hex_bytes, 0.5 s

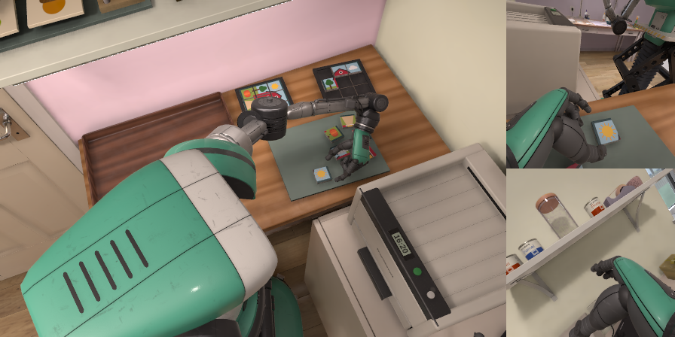R 364 718 48, 57 15 81, 81 -26 -52, 96, tips 15 -12 123, 21 106 124, 4 106 125, -13 107 122, -28 104 102. L 164 1051 591, -68 71 -18, -26 0 97, 41, tips 15 -9 125, 15 -85 126, 6 -43 74, -10 -40 66, -22 -40 59. Base. Camera 1096, -6 87 49, 100 7 0

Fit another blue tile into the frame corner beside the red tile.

80080080080080080000080080080080080080080080080080080080080080080080F80685B80080080092C800800800800800800800800800800800800800800800800800800
